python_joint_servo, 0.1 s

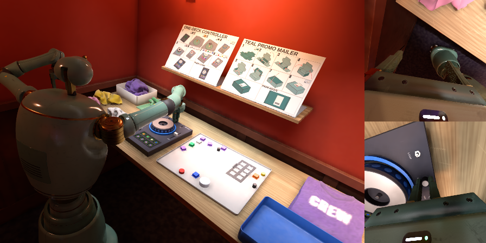R joints 111 24 -111 44 -103 101 -84, 677 -279 60, 0 0 -100, 95 -33 0, 18. L joints 169 83 -130 122 164 -140 93, 367 399 199, 0 1 -100, 0 -100 -1, 110. Torso joints 231. Base. Camera -576 -834 826, 81 33 -49, 43 -90 11
right.servo_j([1.941, 0.413, -1.935, 0.774, -1.802, 1.755, -1.462])
right.gripper.move(0.018)
left.servo_j([2.949, 1.448, -2.261, 2.127, 2.860, -2.439, 1.629])
left.gripper.move(0.110)
torso.move(0.231)
base.move(0.000, 0.000, 0.000)

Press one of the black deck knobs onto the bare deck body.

right.servo_j([1.943, 0.413, -1.936, 0.772, -1.802, 1.758, -1.465])
right.gripper.move(0.033)
left.servo_j([2.949, 1.448, -2.261, 2.128, 2.859, -2.439, 1.629])
base.move(0.000, 0.000, -0.001)
